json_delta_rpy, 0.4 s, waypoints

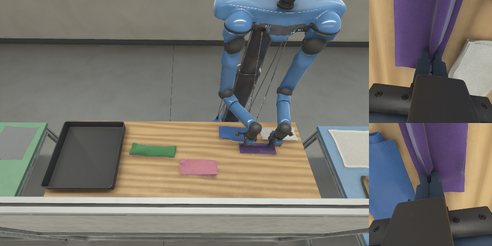R 402 -51 22, 0 0 -100, 100 0 0, 5. L 403 125 24, 0 0 -100, -100 0 0, 9. Base. Camera 1029 -481 1278, -54 0 -84, -1 100 1

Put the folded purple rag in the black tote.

{"right": {"position": {"x": 87.2, "y": -23.4, "z": 118.1}, "rotation": {"roll": 0.3, "pitch": -19.9, "yaw": 0.2}, "grip": 0.04}, "left": {"position": {"x": 86.3, "y": -23.9, "z": 117.1}, "rotation": {"roll": -0.2, "pitch": -19.9, "yaw": 0.4}, "grip": 0.06}}
